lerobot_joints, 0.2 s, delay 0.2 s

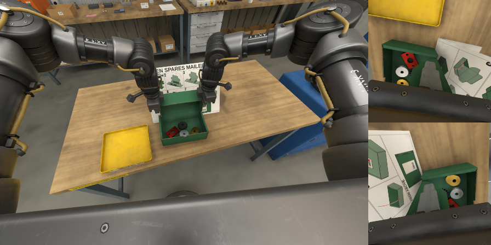R joints 103 18 -114 94 -68 5 70, 567 -147 154, 10 1 -99, -99 -10 -10, 0. L joints 105 9 -116 95 -66 7 92, 544 91 156, 10 1 -99, 99 11 10, 0. Torso joints 798. Base. Head -5 55. Camera 123 -6 642, 57 -5 -82, -9 -100 0
{"right_j1.pos": 102.7, "right_j2.pos": 17.8, "right_j3.pos": -113.5, "right_j4.pos": 94.3, "right_j5.pos": -67.5, "right_j6.pos": 4.9, "right_j7.pos": 70.3, "right_grip.pos": 0, "left_j1.pos": 104.7, "left_j2.pos": 9.3, "left_j3.pos": -115.6, "left_j4.pos": 95.4, "left_j5.pos": -65.8, "left_j6.pos": 6.5, "left_j7.pos": 91.6, "left_grip.pos": 0, "t1.pos": 797.6, "forward.pos": 0.0, "left.pos": 0.0, "turn_left.pos": 0.0, "pan.pos": -5.1, "tilt.pos": 55.0}

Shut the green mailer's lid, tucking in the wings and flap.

{"right_j1.pos": 101.9, "right_j2.pos": 17.8, "right_j3.pos": -113.6, "right_j4.pos": 94.7, "right_j5.pos": -67.1, "right_j6.pos": 4.0, "right_j7.pos": 70.5, "right_grip.pos": 0, "left_j1.pos": 103.9, "left_j2.pos": 9.0, "left_j3.pos": -115.8, "left_j4.pos": 95.8, "left_j5.pos": -65.5, "left_j6.pos": 5.5, "left_j7.pos": 92.0, "left_grip.pos": 0, "t1.pos": 797.2, "forward.pos": 0.0, "left.pos": 0.0, "turn_left.pos": 0.0, "pan.pos": -5.0, "tilt.pos": 55.0}
